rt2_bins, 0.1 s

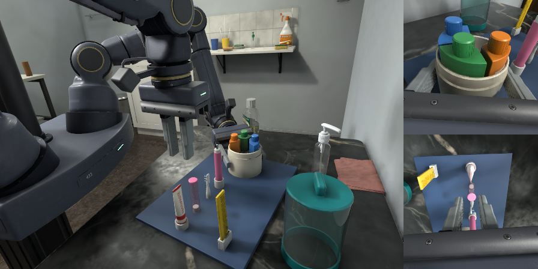R 404 -101 169, 0 0 -100, -94 34 0, 22. L 513 92 42, 42 -87 -26, -90 -43 0, 89. Base. Camera 526 -466 365, -20 89 -41, 98 18 -8

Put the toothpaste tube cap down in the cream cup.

0 127 125 115 129 128 126 204 128 128 128 128 128 128 67 128 128 128
